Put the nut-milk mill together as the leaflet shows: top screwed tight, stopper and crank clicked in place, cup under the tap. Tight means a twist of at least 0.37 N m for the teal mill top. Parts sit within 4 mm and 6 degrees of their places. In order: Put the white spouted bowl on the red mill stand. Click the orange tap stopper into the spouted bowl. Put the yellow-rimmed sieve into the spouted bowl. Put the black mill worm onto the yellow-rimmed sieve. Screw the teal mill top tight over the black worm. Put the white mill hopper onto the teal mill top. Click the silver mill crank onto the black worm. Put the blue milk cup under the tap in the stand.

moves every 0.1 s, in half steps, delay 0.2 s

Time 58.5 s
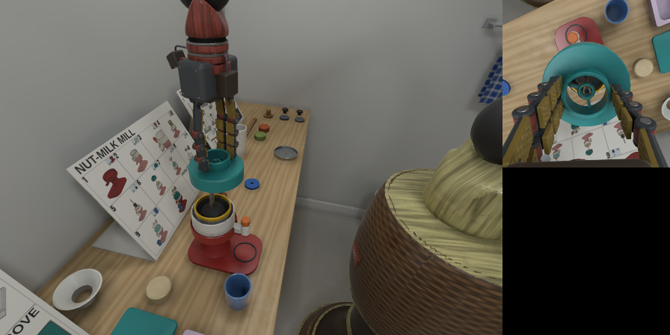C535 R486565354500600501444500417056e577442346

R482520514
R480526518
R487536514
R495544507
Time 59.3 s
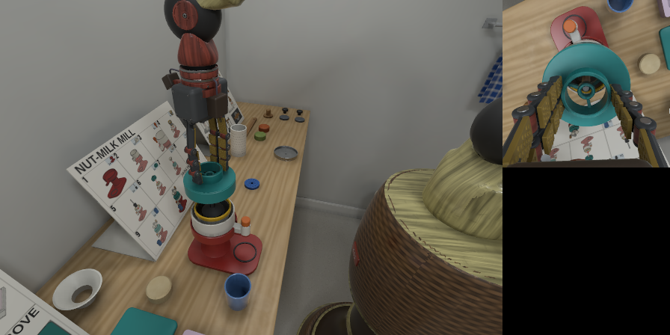C535 R482577357500600501444501417056e567447348

R504556503
R503536501
R503516501
R500506500
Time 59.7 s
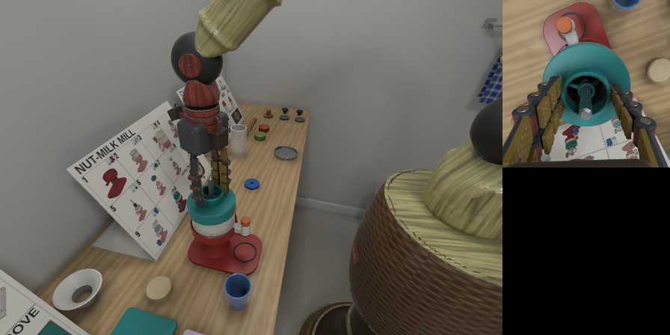C535 R482593357500600500444500417056e560453349

Re481496503
hold
hold
hold
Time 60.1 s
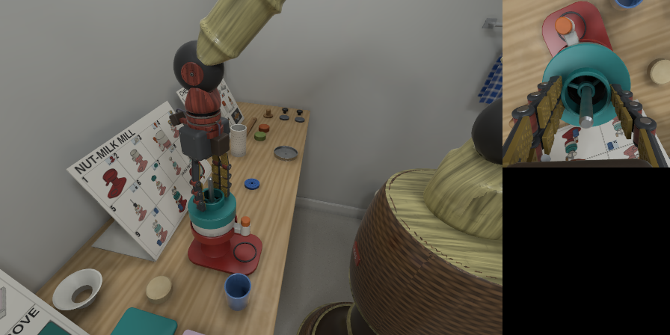C535 R482594357500600500444500417056e558453349

R501506502501530502500
R501506502501562502500
R500506500501590502500
R500506500501606502500
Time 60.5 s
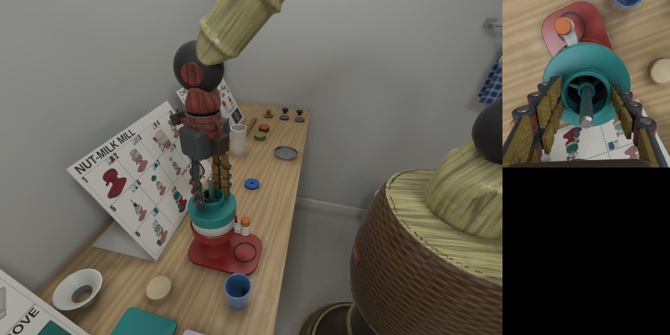C535 R482594357500600500438500421056e558453349

R500504500501614502500
R500504500501616502500
R500504500501616502500
R500504500501618502500
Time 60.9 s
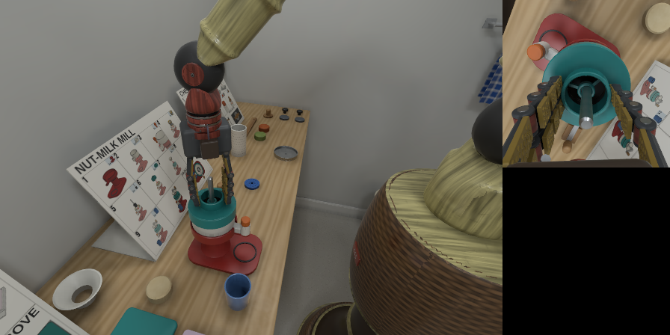C535 R482594357500600500402500479056e558453349

R500504500501618502500
R500502500501618502500
R498502501501616502500
R498502501501616502500
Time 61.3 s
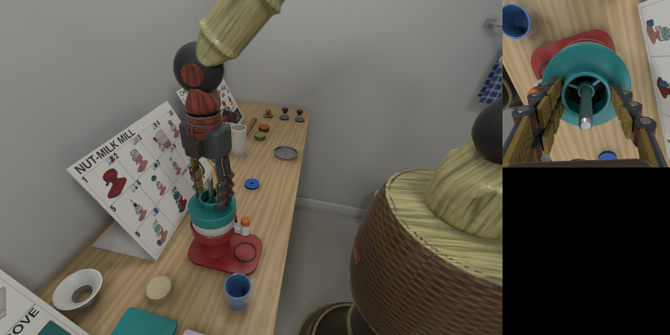C535 R483595357501600500418501558056e558453349

R498502501504618503500
R498502501504616503500
R498500501504608503500
R498500501501598502500
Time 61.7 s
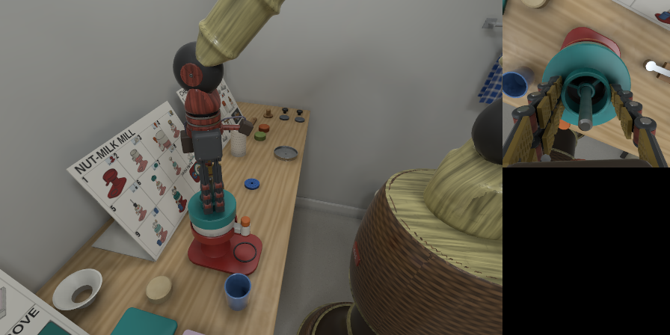C535 R483595357501600500486501599056e557454350

R498500501501584502500
R500500500501570502500
R502498499501554502500
R504498498499538503504
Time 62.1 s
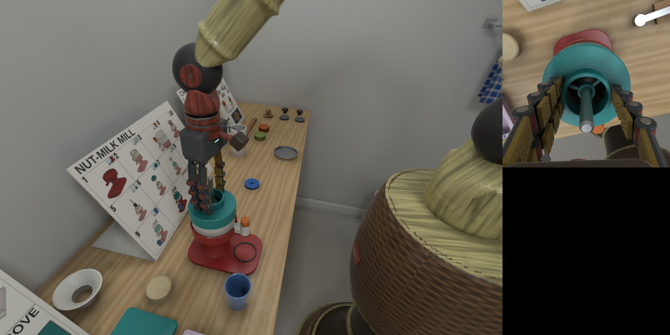C535 R482595357501600500551499586056e557454350

R501496497501522502500
R499496498
hold
R500496500498504501500
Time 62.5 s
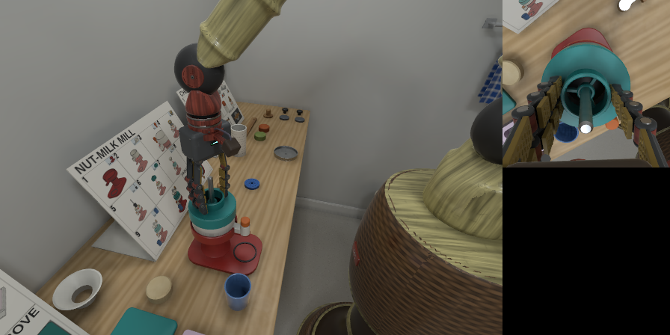C535 R483595357500600500572500569056e558454349

hold
hold
R499496498501522502490
R499496498501542502500
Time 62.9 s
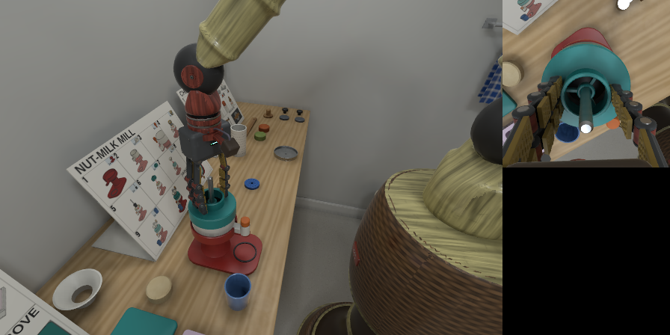C535 R482595357501600500573499569056e558454350

R498496501501556502500
R500496500499558503500
R501498497498552501500
R501496497499540503500
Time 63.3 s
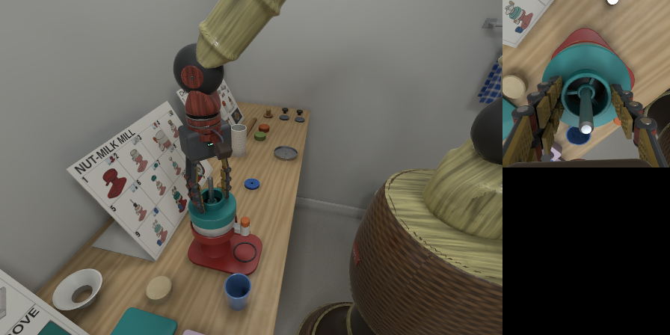C535 R482595357501600501583499556056e558454349

R499496498501524502500
hold
R498496501498506501500
hold
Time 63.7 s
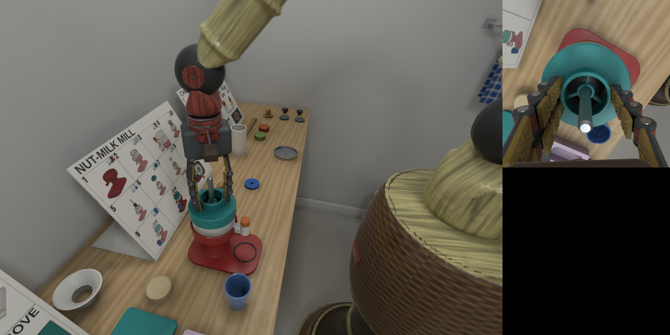C535 R483595357500600500596500528056e558454349

hold
R500496500501502502500
R502496499501500502500
R502496499500494500500
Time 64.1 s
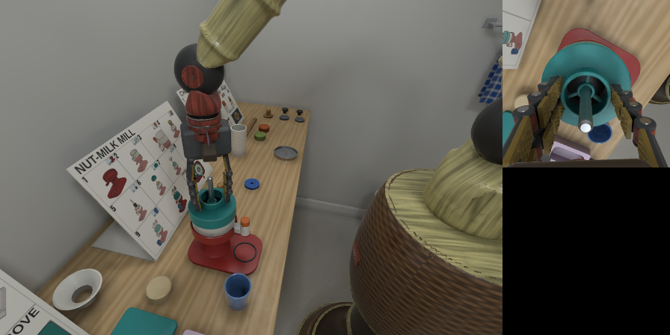C535 R483595357501600500596500527056e558454350

R502496499498488501515
R502496499500490500500
R504498498
R502498499500498500500
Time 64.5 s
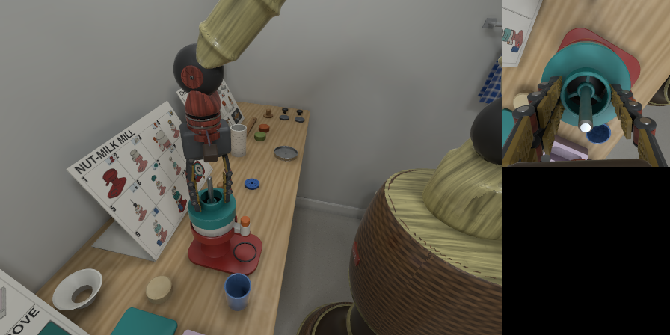C535 R482595357500600500595500531056e558454349

hold
hold
hold
hold
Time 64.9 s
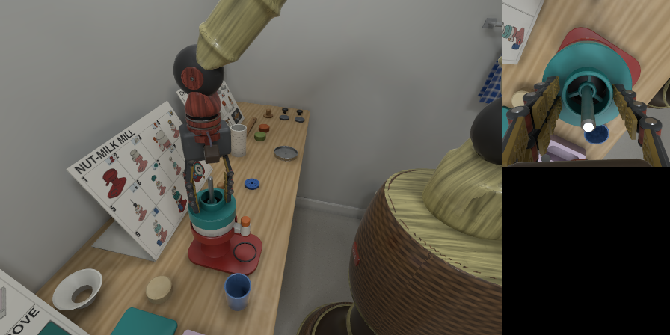C535 R482596356500600500594500533067e558454349

hold
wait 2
R503474501
R504448503
R503420501498496501500
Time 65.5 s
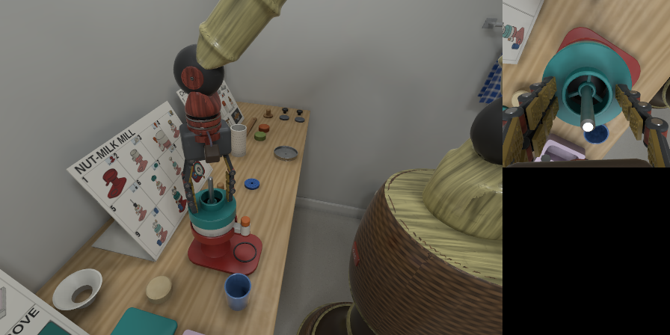C535 R482595356500600500594500533071e558454349

R503410501500488500500
R497416499500476500500
R491430496500468500503
R480446488499462498500
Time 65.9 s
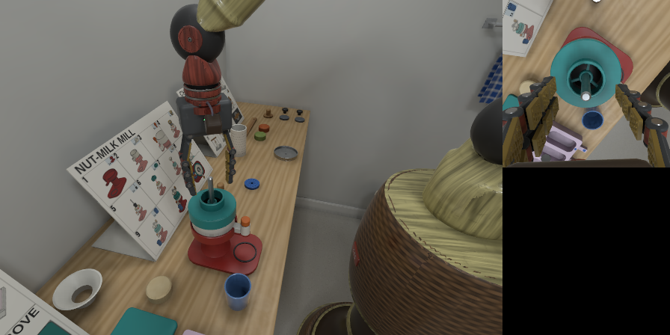C535 R483580356500600500592500538071e565448348

R469456480499460498508
R459476474499460498500
R454492470500462500512
R454506468500462500500
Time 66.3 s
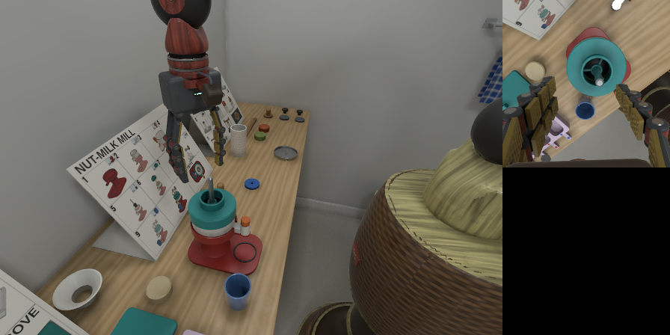C535 R477570353500600500579500562075e567446347

R456514469498462501506
R457522471498462501500
R458524472499462503509
R460528472499460503500
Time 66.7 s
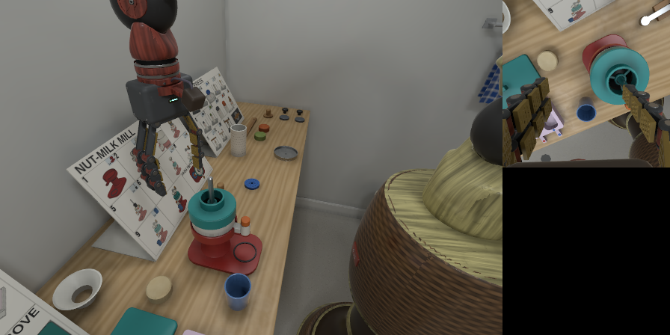C535 R467572346501600500559499581090e560450345

R463530472498460501509
R463532472500462500500
R461532473500462500508
R462532475499462503500
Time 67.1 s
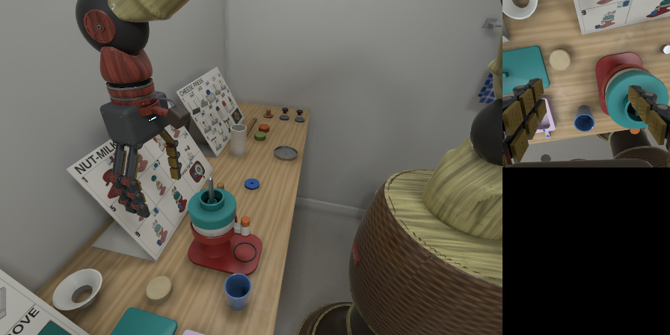C535 R460578341501600500537500593099e551456343

R462532475499462503505
R464534476499462503500
R463536477498460501500
R464538479498460501500
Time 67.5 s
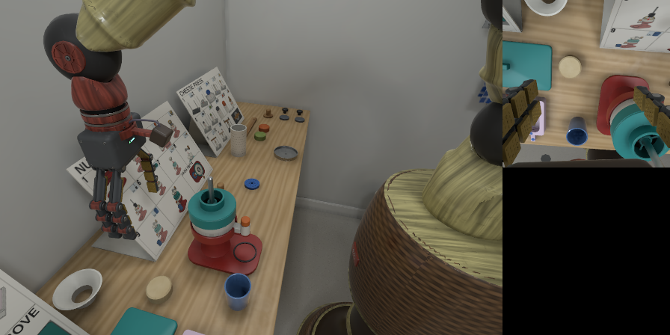C535 R450586334501600501508499600110e542463340

R462538480498462501500
R462536480499462503500
R463536481499462503500
R462538484499462503500
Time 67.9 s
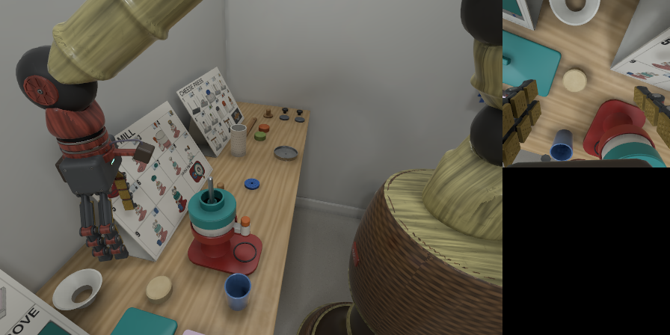C535 R442594330501600500480500598110e534471337

R462540488498462501500
R462540488498462501500
R461540491501462502500
R461540491501462502500
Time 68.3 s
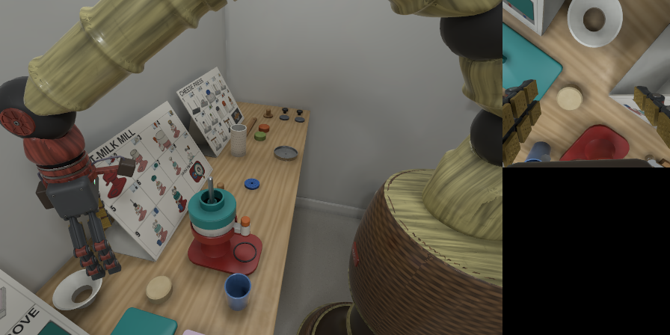C535 R434603326501600500453501589110e526481335

R462538493499462503500
R461540496498462501500
R460540497498460501500
R462540497499462503500
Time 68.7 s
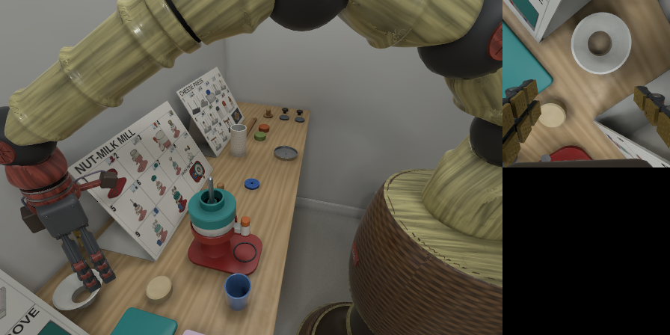C535 R426611324501600501434500575110e519493334

R465540498499464503500
R472530499499470503500
R479522500499478503500
R491508500499488503500
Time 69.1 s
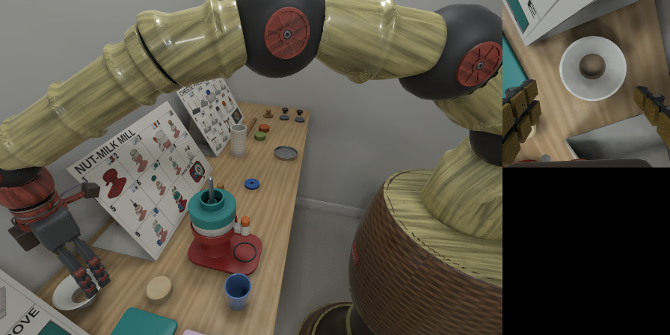C535 R417621323501600500414501551110e513506334

hold
hold
hold
hold
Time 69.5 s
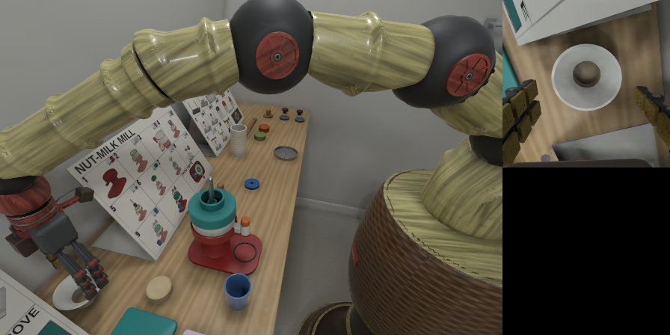C535 R415623323500600500410500545110e511511333

R498506496
R495516491
R496528488
R500532491500500500487
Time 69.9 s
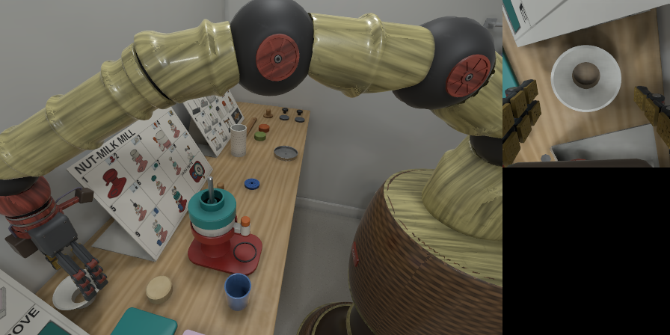C535 R414624322500600500411500545110e511512333

R501526497
R503520501500500500468
R504508503
R505502502
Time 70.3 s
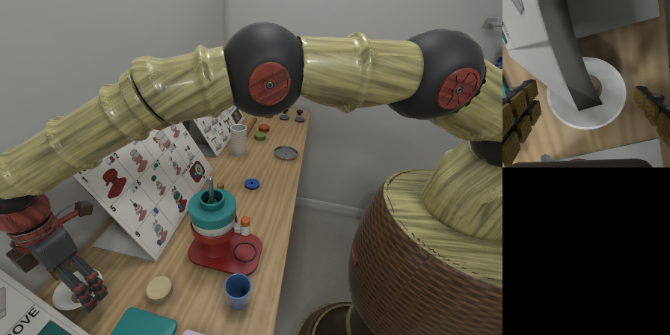C535 R413631321501600500411500545110e509518332

hold
hold
R504498503
hold
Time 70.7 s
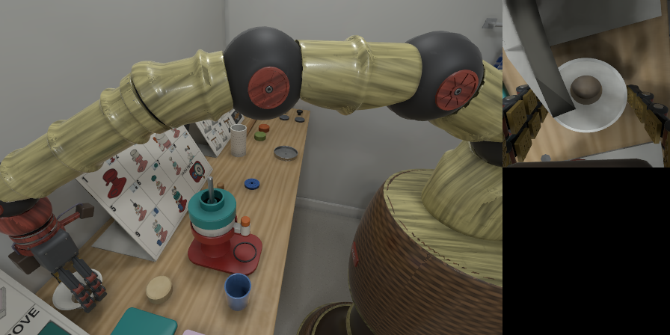C535 R413632321501600500411500545090e509519332

hold
hold
R505474502
R512446505
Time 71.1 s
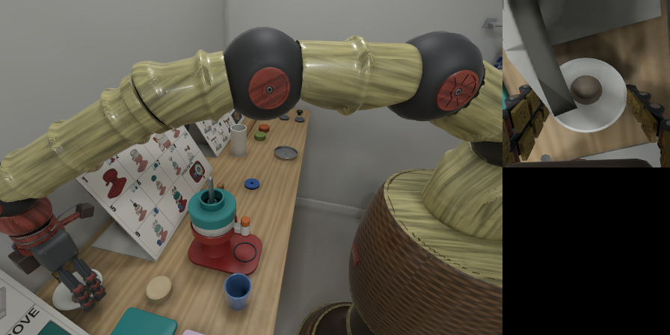C535 R413632321501600500411500545089e509519332

R527414513
R548402522
R562398528500498500500
R569404531
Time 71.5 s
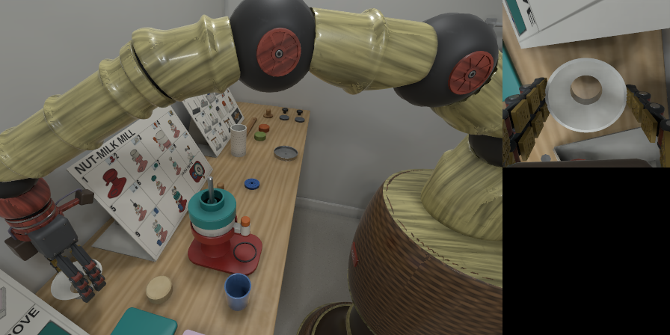C535 R415623322500600500411500545089e512510333

R572410534
R573412536
R576414537501498497500
R578416536
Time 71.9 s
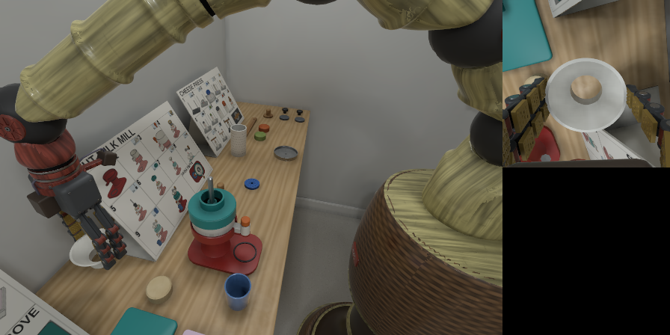C535 R430602328499600500410499544089e523486336

R581418536
R582418538
R583420542500498496500
R583422542
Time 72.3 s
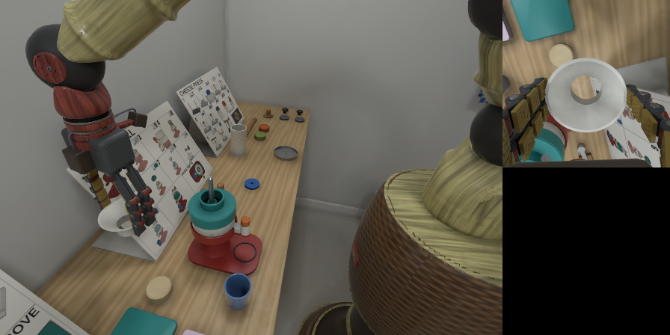C535 R446586336499600500410499543089e537468340

R584428543499498498500
R590436545
R594450549501498497500
R594466552
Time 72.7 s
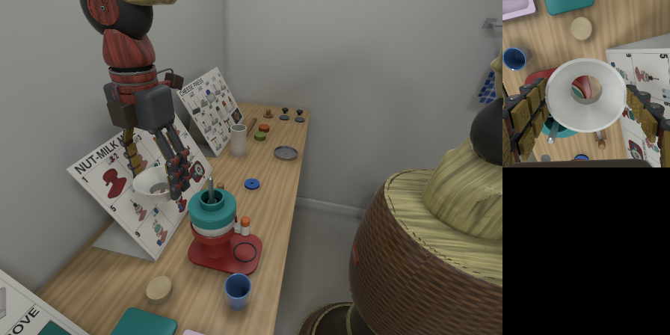C535 R462572344499600500409499542089e554454343

R579488546
R557504535
R531508520
hold
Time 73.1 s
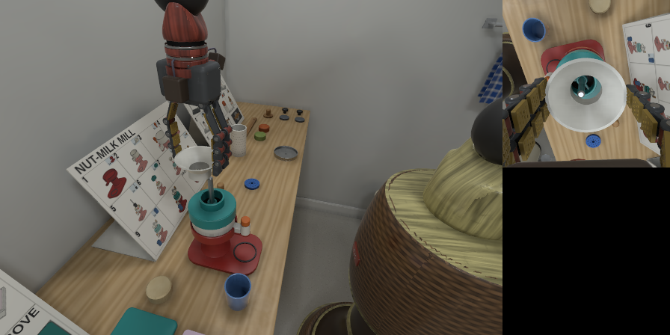C535 R479567353499600500409499541089e570445346

R504496503
hold
hold
R504496503
